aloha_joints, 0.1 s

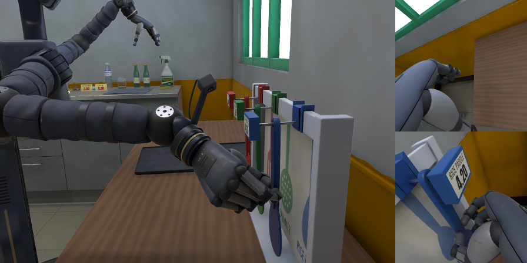R joints 119 112 -120 81 -158 42 -41, 353 -872 170, 77 -38 -51, -44 -90 0, 5, tips 17 32 107, 18 60 109, 6 45 63, -10 43 56, -22 41 51. L joints 120 57 -77 94 87 -97 37, 528 307 438, 0 0 -100, -100 0 0, 96, tips 15 12 123, 21 -106 124, 4 -106 125, -13 -107 122, -28 -104 102. Torso joints 646. Base. Camera 59 -1209 377, 42 87 -24, 90 -44 -3
[2.091, 0.991, -1.346, 1.643, 1.511, -1.696, 0.641, 1.00, 0.015, 0.012, 0.123, 0.021, -0.106, 0.124, 0.004, -0.106, 0.125, -0.013, -0.107, 0.122, -0.028, -0.104, 0.102, 2.078, 1.962, -2.091, 1.408, -2.763, 0.737, -0.724, 0.06, 0.017, 0.032, 0.107, 0.018, 0.060, 0.109, 0.006, 0.045, 0.063, -0.010, 0.043, 0.056, -0.022, 0.041, 0.051, 0.646, 0.000, 0.000, 0.000]

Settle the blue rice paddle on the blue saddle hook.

[2.091, 0.991, -1.346, 1.643, 1.511, -1.696, 0.641, 1.00, 0.015, 0.012, 0.123, 0.021, -0.106, 0.124, 0.004, -0.106, 0.125, -0.013, -0.107, 0.122, -0.028, -0.104, 0.102, 2.080, 1.958, -2.101, 1.403, -2.768, 0.733, -0.714, 0.00, 0.018, 0.035, 0.105, 0.019, 0.054, 0.105, 0.006, 0.045, 0.064, -0.010, 0.042, 0.056, -0.021, 0.041, 0.051, 0.646, 0.000, 0.000, 0.000]
